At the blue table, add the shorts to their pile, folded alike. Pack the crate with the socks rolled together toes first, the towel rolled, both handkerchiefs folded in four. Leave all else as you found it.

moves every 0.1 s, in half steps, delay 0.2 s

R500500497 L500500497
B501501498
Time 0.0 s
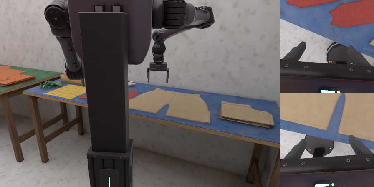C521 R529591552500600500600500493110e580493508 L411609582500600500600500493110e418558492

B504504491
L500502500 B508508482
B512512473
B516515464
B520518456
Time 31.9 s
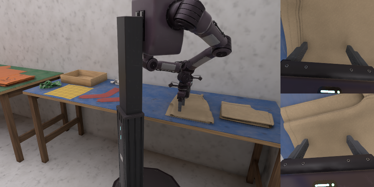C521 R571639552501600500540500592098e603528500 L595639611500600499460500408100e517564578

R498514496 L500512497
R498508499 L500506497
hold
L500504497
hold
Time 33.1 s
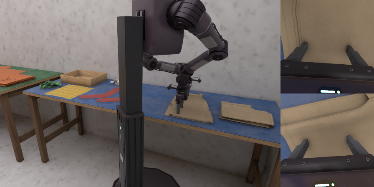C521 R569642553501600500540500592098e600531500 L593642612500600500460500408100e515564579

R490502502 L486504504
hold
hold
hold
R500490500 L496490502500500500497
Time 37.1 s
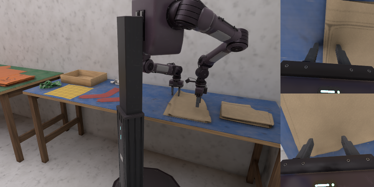C521 R598628545500600500540500592071e616518486 L574641625500600500590500457044e509566565

L500500497500500500491
hold
hold
L498502499
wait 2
L498500499500500500492
hold
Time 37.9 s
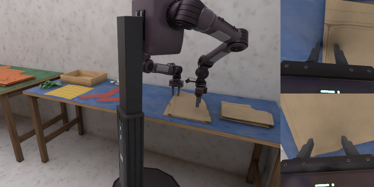C521 R598628545500600500540500592071e615518486 L574641625500600500590500457035e509566565

hold
L498502499500500500491
hold
hold
hold
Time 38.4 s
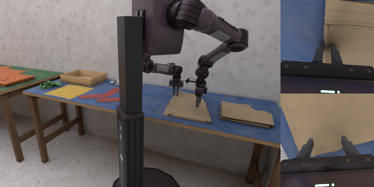C521 R598628545500600500540500592071e615518486 L574641625500600499590500457018e509566565

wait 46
L500500500500500500491
hold
L498502499
hold
hold
hold
L498502499500500500495
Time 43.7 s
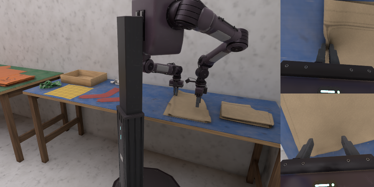C521 R598628545500600500540500592071e615518486 L574641625500600499590500457009e509566565

hold
hold
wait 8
Le490502512
Le485500521
Le488498524
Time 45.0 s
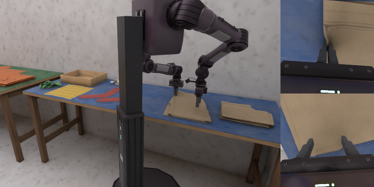C521 R598628545500600500540500592071e616518486 L574641625500600499590500457004e508566567

Le492498525
Le493498528
Le493496531
Le494494536
L500502500500500500500e495492540
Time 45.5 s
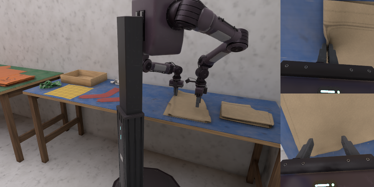C521 R598628545500600500540500592071e616518485 L574641625500600500590500457004e506565574

Le496490543
Le496488546
Le495486550
Le494482555
L498500499e492480553
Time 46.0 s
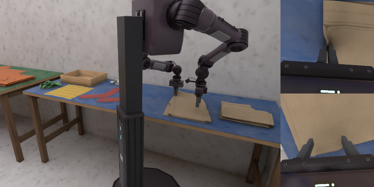C521 R598628545500600500540500592071e616518486 L574641625500600500590500457004e504563586

L494500501497500495500e488486534
L493500502495500488500e480494515
L490500502492500481500
L488498505492500478500e464492506
L486496507491500477500
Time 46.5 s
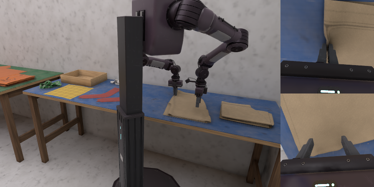C521 R598628545500600500540500592071e616518485 L573641625508600496590491457004e499560593

L486496507489500475500
R500502497 L488498505489500475500
L486496507490500474500
L486496507490500474500
L486496507489500475500
